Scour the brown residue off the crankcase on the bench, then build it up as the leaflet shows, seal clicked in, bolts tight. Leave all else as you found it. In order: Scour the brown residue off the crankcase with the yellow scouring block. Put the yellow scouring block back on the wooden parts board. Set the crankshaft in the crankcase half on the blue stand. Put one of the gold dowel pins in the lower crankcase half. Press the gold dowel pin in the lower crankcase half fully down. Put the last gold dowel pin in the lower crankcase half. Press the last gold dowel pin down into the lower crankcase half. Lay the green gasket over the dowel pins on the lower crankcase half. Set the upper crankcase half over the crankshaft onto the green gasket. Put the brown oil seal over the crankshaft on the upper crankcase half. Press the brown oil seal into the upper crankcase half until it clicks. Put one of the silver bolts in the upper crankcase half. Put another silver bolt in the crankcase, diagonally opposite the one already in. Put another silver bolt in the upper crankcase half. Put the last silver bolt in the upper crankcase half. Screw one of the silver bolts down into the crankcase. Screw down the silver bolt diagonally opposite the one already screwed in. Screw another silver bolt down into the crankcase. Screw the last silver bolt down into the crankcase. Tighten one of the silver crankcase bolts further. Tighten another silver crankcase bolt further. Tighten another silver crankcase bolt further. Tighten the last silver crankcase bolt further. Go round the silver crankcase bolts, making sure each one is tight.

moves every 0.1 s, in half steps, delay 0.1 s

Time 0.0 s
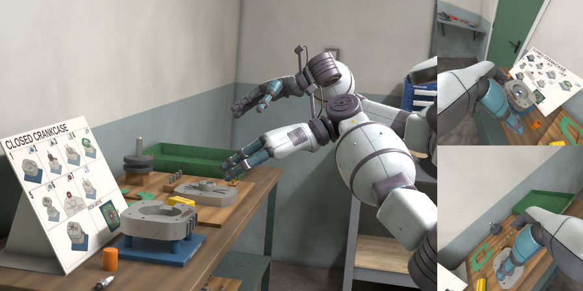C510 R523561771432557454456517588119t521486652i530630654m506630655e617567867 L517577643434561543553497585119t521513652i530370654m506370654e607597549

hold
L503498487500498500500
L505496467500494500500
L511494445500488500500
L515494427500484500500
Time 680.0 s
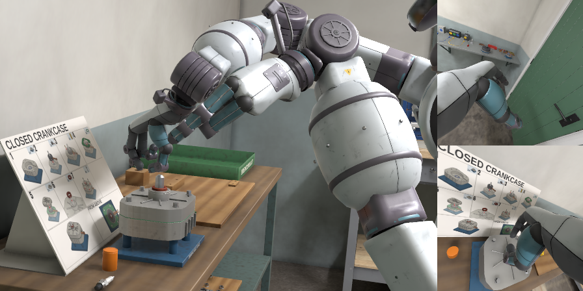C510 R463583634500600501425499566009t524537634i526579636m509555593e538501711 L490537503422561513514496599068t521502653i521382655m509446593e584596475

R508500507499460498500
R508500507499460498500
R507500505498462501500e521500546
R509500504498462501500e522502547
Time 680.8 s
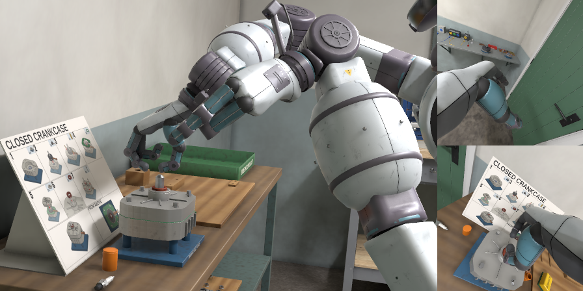C510 R467583636500600501401500516009t524537634i526579636m509555593e546501730 L490537503422561513514496599068t521502653i521382655m509446593e584596475

R508502507498460501500
R508502507497460499500e521510538
R507500505499460498500
R507498505499460498500
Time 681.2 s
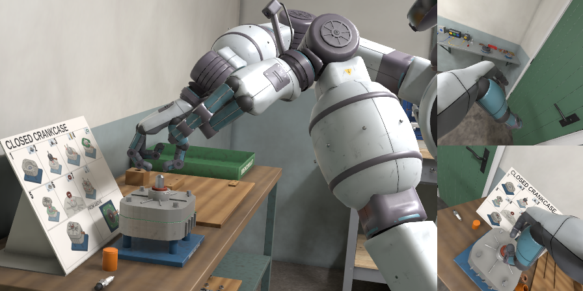C510 R468583637499600501400500491009t524537634i526579636m509555593e550504738 L490537503422561513514496599068t521502653i521382655m509446593e584596475

R509502504499460498500
R507500505498462501500e518510529
R507500505498462501500
R508500507497460499500
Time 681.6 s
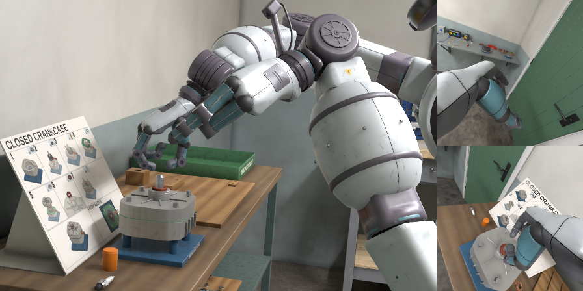C510 R470583638499600501408500460009t524537634i526579636m509555593e554506744 L490537503422561513514496599068t521502653i521382655m509446593e584596475

R508498507499460498500
R508500507499460498500
R507500505499460498500
R507500505500460500500e503524514
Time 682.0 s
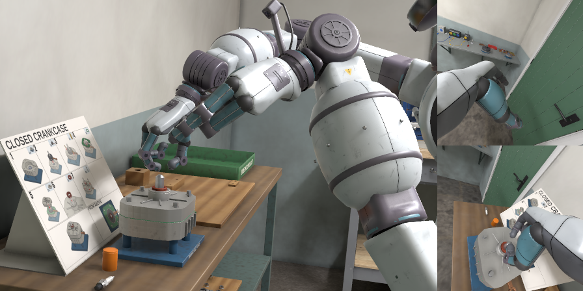C510 R472583640499600501423500436009t524537634i526579636m509555593e556509748 L490537503422561513514496599068t521502653i521382655m509446593e584596475

R507502505500460500500e500530509
R507500505500460500500e500530509
R507498505499460498500
R507502505499460498500
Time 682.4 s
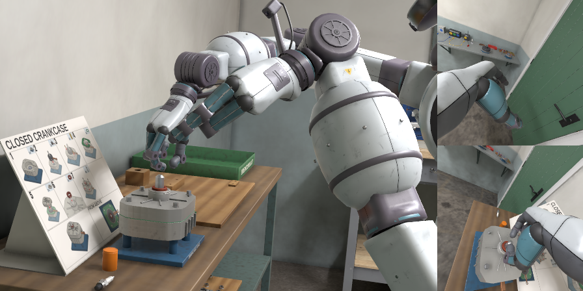C510 R473583640499600501444500417009t524537634i526579636m509555593e557515750 L490537503422561513514496599068t521502653i521382655m509446593e584596475

R507500505499460498500
R507502505500460500500
R507500505500460500500e487528489
R507500505502460499500
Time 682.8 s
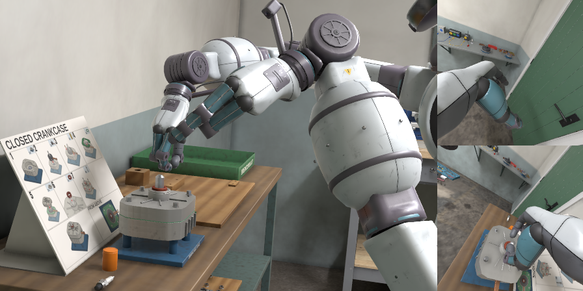C510 R475583641499600500469500405009t524537634i526579636m509555593e556523751 L490537503422561513514496599068t521502653i521382655m509446593e584596475

R509498504502460499500
R509502504502460499500
R507500505500460500500
R507502505499460498500e484516479
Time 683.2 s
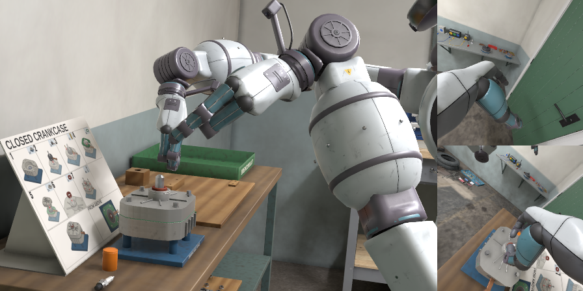C510 R477583642499600500497500400009t524537634i526579636m509555593e553529748 L490537503422561513514496599068t521502653i521382655m509446593e584596475

R507502505501460497500
R507500505502460499500
R509502504502460499500
R507500505502460499500
